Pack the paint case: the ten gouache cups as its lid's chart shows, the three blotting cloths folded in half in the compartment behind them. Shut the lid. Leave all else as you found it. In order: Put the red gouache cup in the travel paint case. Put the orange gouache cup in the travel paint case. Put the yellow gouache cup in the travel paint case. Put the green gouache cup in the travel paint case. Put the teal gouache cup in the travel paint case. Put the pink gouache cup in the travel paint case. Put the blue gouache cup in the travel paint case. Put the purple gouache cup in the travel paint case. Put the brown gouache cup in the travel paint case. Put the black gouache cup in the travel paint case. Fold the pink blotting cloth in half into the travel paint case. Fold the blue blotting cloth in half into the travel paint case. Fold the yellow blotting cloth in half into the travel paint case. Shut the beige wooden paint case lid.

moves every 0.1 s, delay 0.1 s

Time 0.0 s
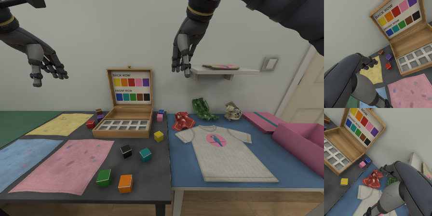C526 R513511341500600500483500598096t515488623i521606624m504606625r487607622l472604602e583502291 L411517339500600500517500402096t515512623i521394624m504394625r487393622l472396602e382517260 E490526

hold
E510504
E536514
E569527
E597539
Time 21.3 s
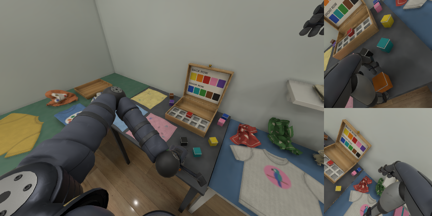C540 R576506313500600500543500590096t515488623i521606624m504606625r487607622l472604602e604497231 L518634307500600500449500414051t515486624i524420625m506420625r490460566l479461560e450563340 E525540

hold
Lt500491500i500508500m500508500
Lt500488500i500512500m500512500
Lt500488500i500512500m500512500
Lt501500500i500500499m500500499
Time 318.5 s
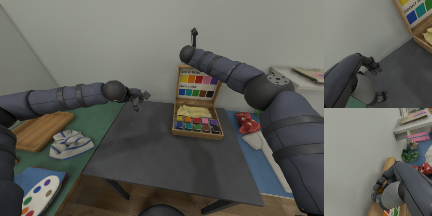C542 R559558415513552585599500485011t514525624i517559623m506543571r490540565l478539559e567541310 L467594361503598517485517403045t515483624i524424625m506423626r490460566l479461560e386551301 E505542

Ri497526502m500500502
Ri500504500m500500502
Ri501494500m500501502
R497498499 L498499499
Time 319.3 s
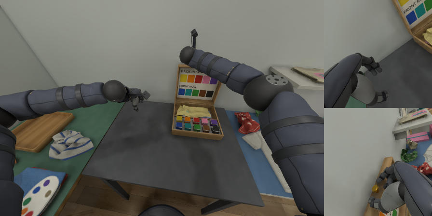C542 R559560415513553584599500485022t515521624i515573625m506544574r490540566l478539560e566541309 L467594361503598517485517403045t515483624i524424625m506423626r490460566l479461560e386551300 E505542

hold
R500502499t500499500
R500504499t501504500i501496500m500500499l501501499
Rt500502500i500497500m500500501l501500500
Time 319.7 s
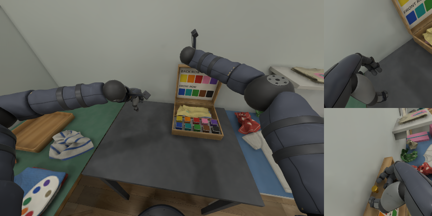C542 R559560415513553584599500485022t515521624i515573625m506544574r490540566l478539560e567541309 L467594361503598517485517403045t515483624i524424625m506423626r490460566l479461560e386551300 E505542

Rt500504500i500496500m500500501
Rt500501500i500499500m500500501
Rt501506499i501494499m500500498r500501499l500500499
Rt500501500i500499500m499500500r499500500l500501500
Rt500504499i500495499m500500499r500500499l500501499
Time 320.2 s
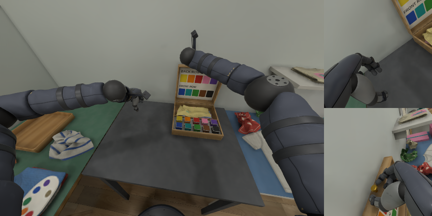C542 R559561415513553584599500485013t515527624i516567625m506543574r490540565l479539559e567541309 L467594361503598517485517403045t515483624i524424625m506423626r490460566l479461560e386551300 E505542

Rt499499501i499501501m500500501r500500501l500500501
Rt500502500i500498500r500501500l500499500
Rt500500501r500500501l500500501
Rt500504500i500495500
Rt500504500
Rt500505500i500496500
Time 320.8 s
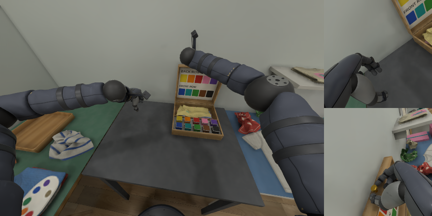C542 R559561415513553584599500485009t515529624i515564625m506543574r490540566l479539560e567541309 L467594361503598517485517403045t515483624i524424625m506423626r490460566l479461560e386551300 E505542

Rt500504500i501495500
Rt500504500i500499500
Rt499500500i500499500
Rt500504498i500494498m500500499r500500499l500500499
Rt501508497i502490497m500500497r500500497l500500497
Rl501500497
Rt501508498i501491497m500500497r500500497
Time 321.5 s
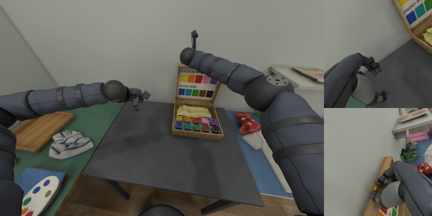C542 R559561415513553584599500485003t515534624i516560625m506544572r490540564l479539558e567542309 L467594361503598517485517403045t515483624i524424625m506423626r490460566l479461560e386551300 E505542

Rt501508498i501491497m500500497r500500497l501501498
Rm500500497r500500497l501500498
Rt501508498m500500497r500500497l500500498
Rt501509498m500500497r500500497l500500498
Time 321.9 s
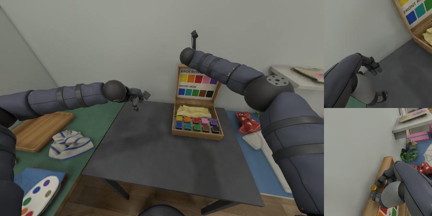C542 R559561415513553584599500485002t515534624i516560625m506544569r490540561l479540555e567542309 L467594361503598517485517403045t515483624i524424625m506423626r490460566l479461560e386551300 E505542

Ri501490497m500500497l500500498
Rm500500497r500501498l500501498
Ri502490497m500500497l500501498
Ri502489496r499501498
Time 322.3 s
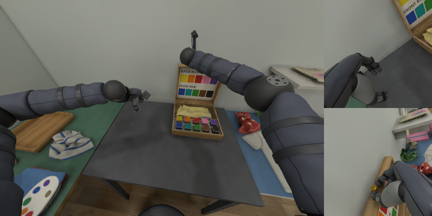C542 R559561415513553584599500485002t515535624i516560625m507544565r491540558l479540553e567542309 L467594361503598517485517403045t515483624i524424625m506423626r490460566l479461560e386551300 E505542

R500498499t502509497m500501498r499501499l500501499
Rt502510497l500501499
Rr500502499
Ri502489496
Ri502488496
hold
R499498497
R499498494
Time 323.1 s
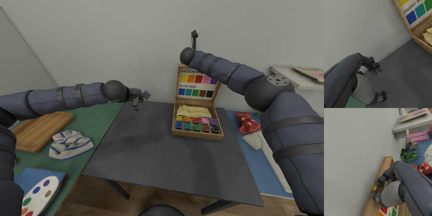C542 R559561414513553584599500485003t515535624i516560625m507545563r490543556l478542551e567541309 L467594361503599517485517403045t515483624i524424625m506423626r490460566l479461560e386551300 E505542

R499497491 L500500499
R498497488
R498498487
R498498485
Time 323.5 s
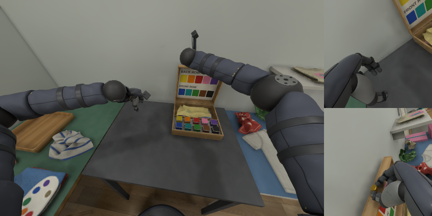C542 R558561410513553584599500485003t515535624i516560625m507545563r490543556l478542551e570541308 L467595361503599517485517403045t515483624i524424625m506423626r490460566l479461560e386551300 E505542

R497498482
R497499479e514489494
R497499478e513488494
R497500477t501509497i501490497
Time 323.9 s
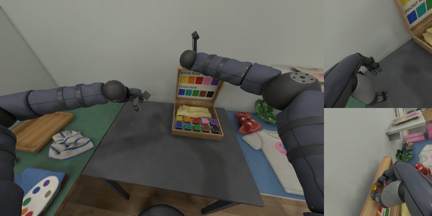C542 R557561403513553584599500485003t515535624i516560625m507545563r490543556l478542551e576538306 L467595361503599517485517403045t515483624i524424625m506423626r490460566l479461560e386551300 E505542

R496501477t501505498i501494498
R496502477t501503499i501495499m500500501r500500501l500500501e510490494
R497503478m500499502e509487493
R497504478r500499502l501499502e508489494
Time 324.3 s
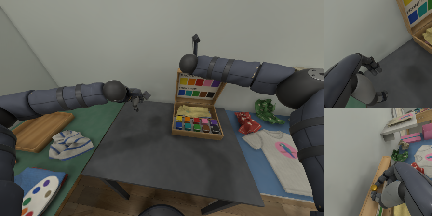C542 R556562393513553584599500485004t515534624i516560625m507545563r490543557l478542551e581535304 L467595361503599517485517403045t515483624i524424625m506423626r490460566l479461560e386551300 E505542

R496504478m500500502e506489494
R497505479e505490495
R497505482e504492496
R497504485e502491496
